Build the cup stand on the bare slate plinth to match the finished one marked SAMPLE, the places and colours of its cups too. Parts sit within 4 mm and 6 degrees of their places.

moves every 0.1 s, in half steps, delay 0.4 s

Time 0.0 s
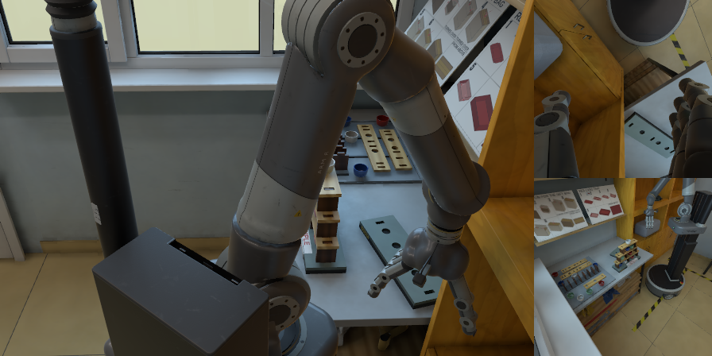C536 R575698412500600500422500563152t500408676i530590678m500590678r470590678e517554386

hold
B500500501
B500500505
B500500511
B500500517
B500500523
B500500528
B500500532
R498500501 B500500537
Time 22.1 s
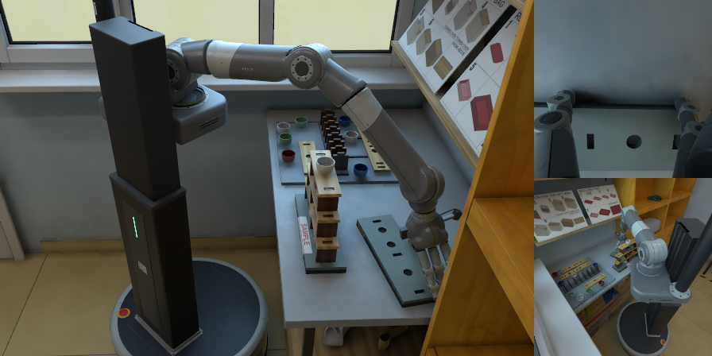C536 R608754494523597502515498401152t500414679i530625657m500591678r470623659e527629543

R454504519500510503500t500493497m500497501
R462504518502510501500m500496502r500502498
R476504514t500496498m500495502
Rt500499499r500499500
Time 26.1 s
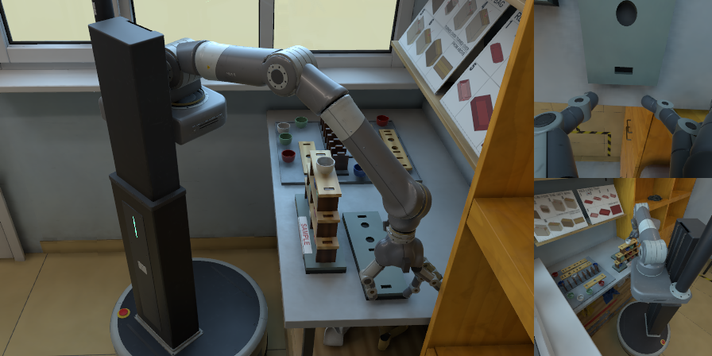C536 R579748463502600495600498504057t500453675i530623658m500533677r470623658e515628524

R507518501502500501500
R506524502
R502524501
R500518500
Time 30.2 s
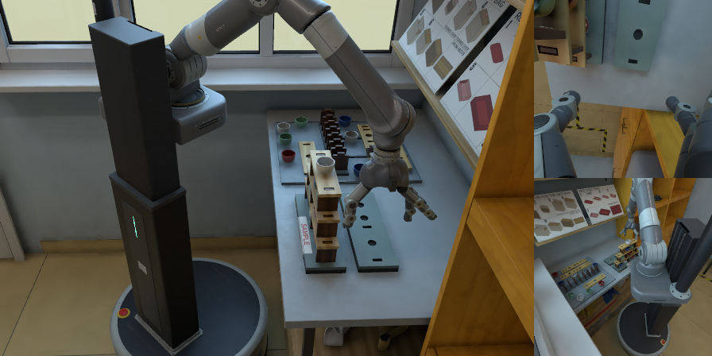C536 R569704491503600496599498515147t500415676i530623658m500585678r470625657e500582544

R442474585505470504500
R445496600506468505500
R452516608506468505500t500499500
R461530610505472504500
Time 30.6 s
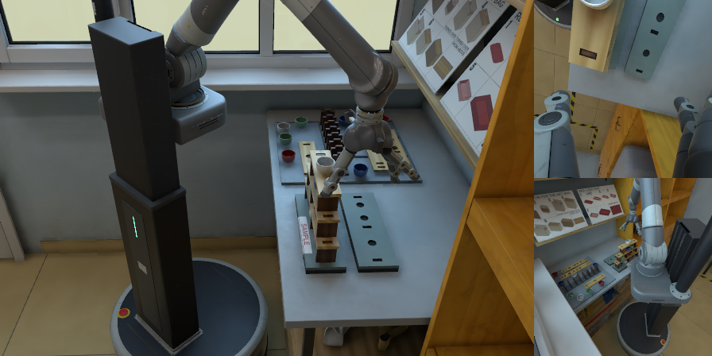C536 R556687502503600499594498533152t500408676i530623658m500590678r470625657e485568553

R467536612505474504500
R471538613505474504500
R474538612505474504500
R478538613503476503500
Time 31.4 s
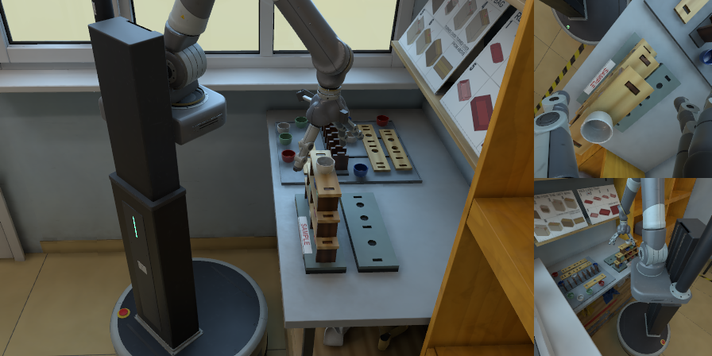C536 R539698550498600504572499569152t500407676i530623658m500590678r470625657e474558569

R485540614503478503500
R487538615503478503500
R485538614503478503500
R485538614503478503500
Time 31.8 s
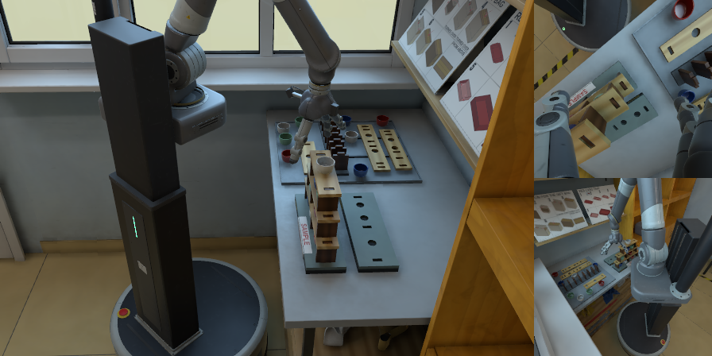C536 R535707576495600505558499581152t500407676i530623658m500590678r470625657e479559573

R485538614503478503500
R487538612503478503500
R485538614503476503500
R485538614503476503500
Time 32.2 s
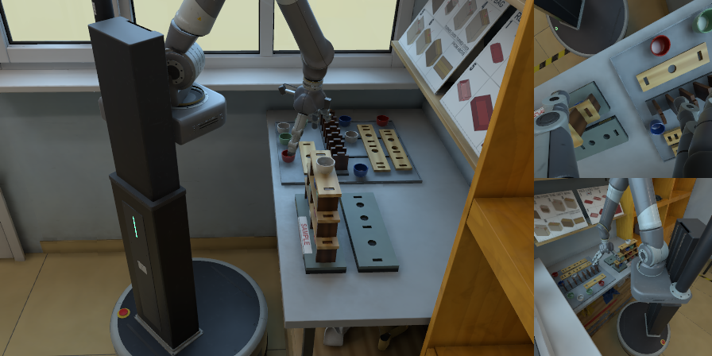C536 R532716601491600505543500590152t500407676i530623658m500590678r470625657e488563580

R482538611502478501500
R479540612502478501500
R478544611503476503500
R478546608503476503500
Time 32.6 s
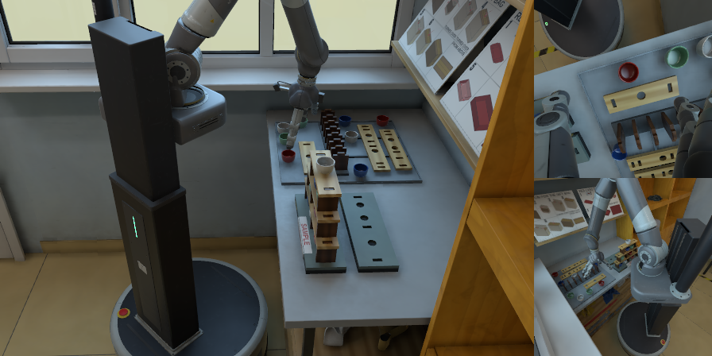C536 R529724627488599504526499596152t500407676i530623658m500590678r470625657e499570593

R478550595502478501500
R477552579502482501500
R486550550502488501500
R494542523503494500500
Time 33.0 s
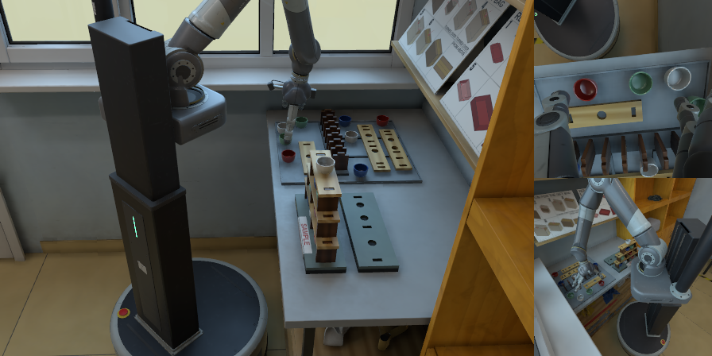C536 R524734652485599502509499600152t500407676i530623658m500590678r470625657e506580609

R499524507
hold
hold
R498498499500500500500
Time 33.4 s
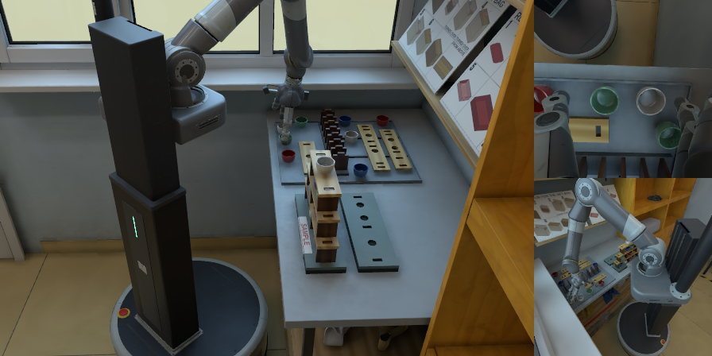C536 R520745664484599500499499600152t500407676i530623658m500590678r470625657e511590620

hold
R500502500
R500510503
R500520503498500499500
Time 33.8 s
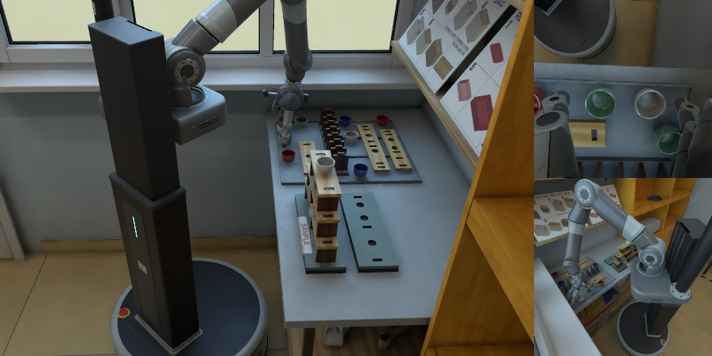C536 R520746664484599501498499600152t500407676i530623658m500590678r470625657e511591620

R500524503
R499524502
R500518500
R501512498
R500508500
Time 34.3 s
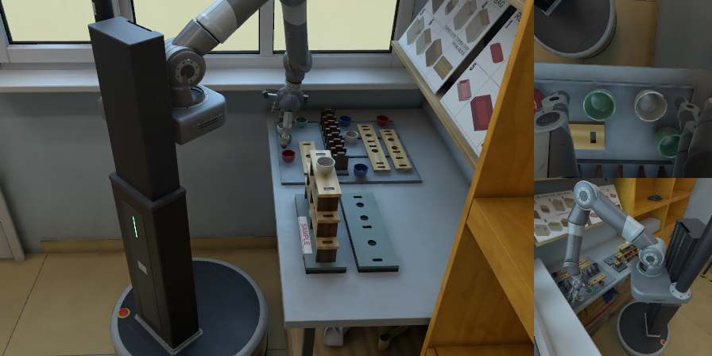C536 R520749664484599500498500600152t500407676i530623658m500590678r470625657e512594623

R500502500
hold
hold
R490502500
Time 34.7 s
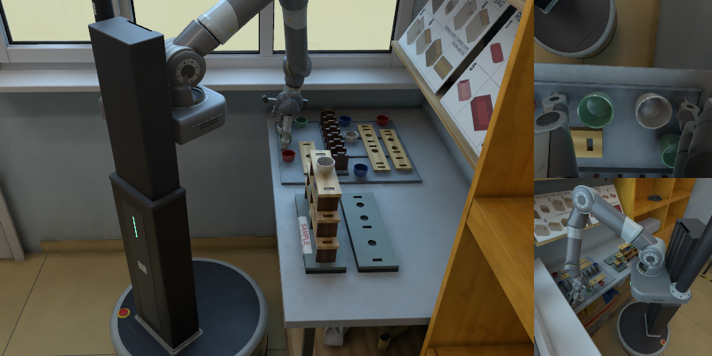C536 R520753665484599500498500600152t500407676i530623658m500590678r470625657e513596624

R480506499
R469504501
R459502500t500501500
R442504499
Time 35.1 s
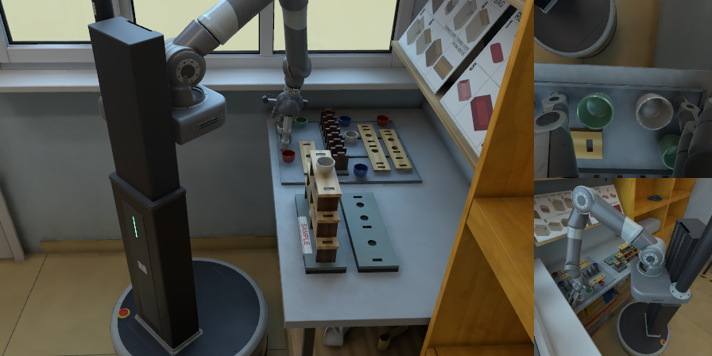C536 R520753665485599500498499600152t500407676i530623658m500590678r470625657e513596624

R434502499t500502501
R432502499t500503501
R434504499
R436504497t500504502
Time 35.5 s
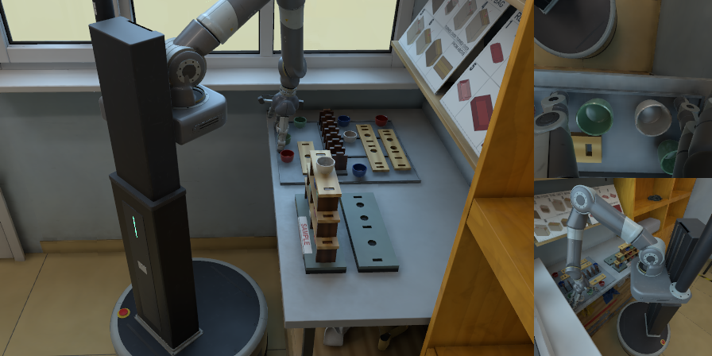C536 R514753665485599500497499600152t500406675i530623658m500591678r470625657e510594627

R440502498
R450502498t500504502
R461504497t500504502
R476504498
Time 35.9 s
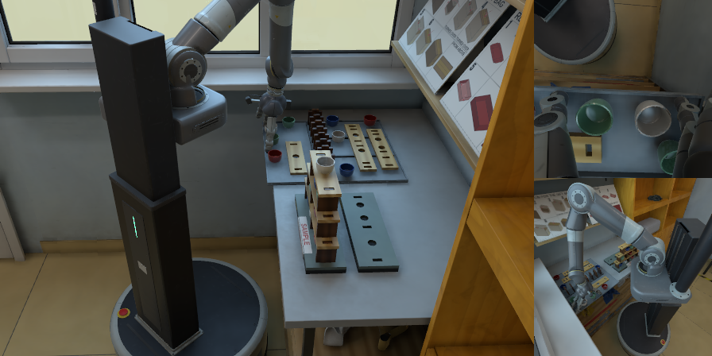C536 R502753665485599500497499600152t500406675i530623658m500591678r470625657e505592632

Rt500504502
Rm500499500
Rt500504502
R490500500
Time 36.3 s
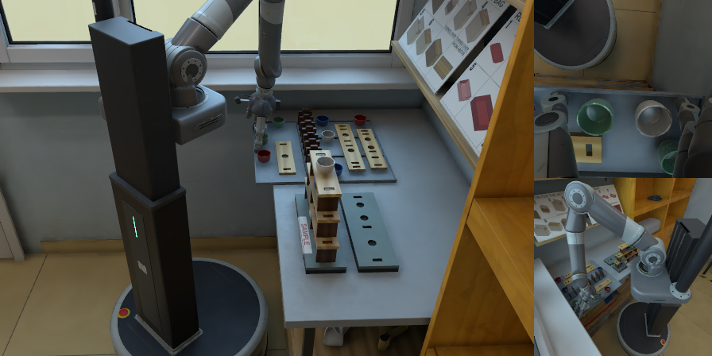C536 R495753664485599500496500600152t500406676i530623658m500591678r470625657e501591635

R500486500t500505501
R511470499
R522452495500512500500t500501500
R527440489501522498500t500502499m500495500
R537440483501536496500t500509499m500487500
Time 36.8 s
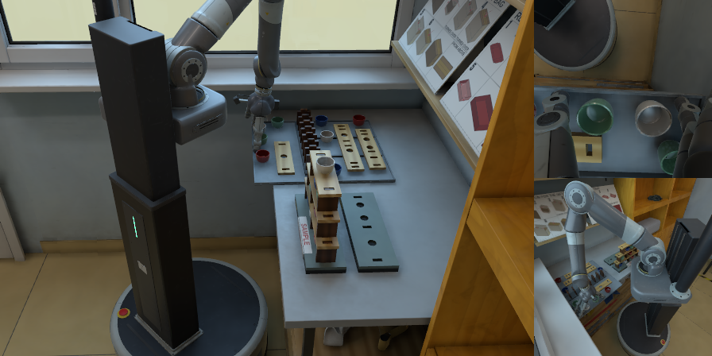C536 R494752665485599500497500600152t500409677i530623658m500591678r470625657e501590634

R547448476498548496500t500510499m500488500
R554458477498552496500t500509499m500489500
R556466475498552496500t500507499m500488500
R554470474498552496500t500507500m500488500
